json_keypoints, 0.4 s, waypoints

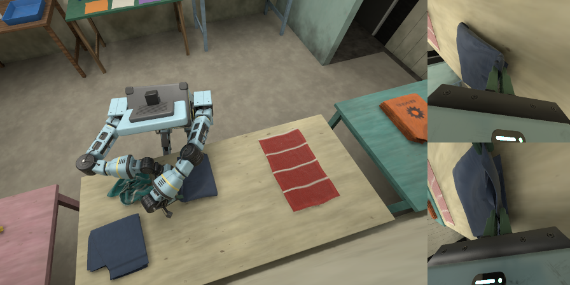R 438 51 848, 12 64 -76, 17 -77 -62, 7. L 557 71 852, -29 56 -77, 17 -76 -62, 6. Base. Camera 886 280 2000, -50 1 -86, 8 100 -4
{"right": {"points": [423.1, -25.3, 939.1, 435.7, 61.7, 856.3, 440.4, 40.9, 839.6]}, "left": {"points": [592.1, 2.9, 944.5, 559.2, 60.6, 843.7, 554.8, 80.7, 860.0]}, "base": [0.0, 0.0, 0.000]}

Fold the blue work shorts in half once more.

{"right": {"points": [423.1, -25.2, 939.3, 433.6, 71.5, 864.2, 442.6, 31.3, 832.0]}, "left": {"points": [592.0, 2.4, 944.4, 561.3, 50.4, 835.7, 552.7, 90.1, 868.0]}, "base": [0.0, -0.1, 0.000]}
